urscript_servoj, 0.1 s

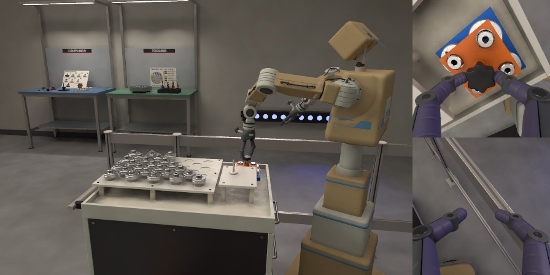R joints 99 48 -115 120 -60 -46 -105, 480 -322 161, 66 -11 -74, -16 -99 0, 38, tips 0 -28 146, 0 27 147. L joints 103 22 -127 84 -59 13 -125, 449 256 101, 2 2 -100, -13 -99 -2, 33, tips 0 24 145, 0 -25 146. Torso joints 568. Base. Camera -233 1586 623, 56 -79 -27, -82 -58 0
servoj([1.7241, 0.8339, -2.0146, 2.0975, -1.0527, -0.8029, -1.8324]) # right
rq_move(178) # right
set_thumb([0.000, -0.028, 0.146]) # right
set_index([0.000, 0.027, 0.147]) # right
servoj([1.7944, 0.3858, -2.2193, 1.4667, -1.0281, 0.2243, -2.1824]) # left
rq_move(188) # left
set_thumb([0.000, 0.024, 0.145]) # left
set_index([0.000, -0.025, 0.146]) # left
set_torso([0.568])
set_base([0.000, 0.000, 0.0000])

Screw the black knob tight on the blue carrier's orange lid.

servoj([1.7256, 0.8346, -2.0141, 2.0987, -1.0547, -0.8018, -1.8310]) # right
set_index([0.000, 0.027, 0.146]) # right
servoj([1.8192, 0.3819, -2.2582, 1.4806, -0.9898, 0.2514, -2.6016]) # left
rq_move(218) # left
set_thumb([0.000, 0.001, 0.136]) # left
set_index([0.000, 0.009, 0.131]) # left
set_base([0.000, 0.000, -0.0003])
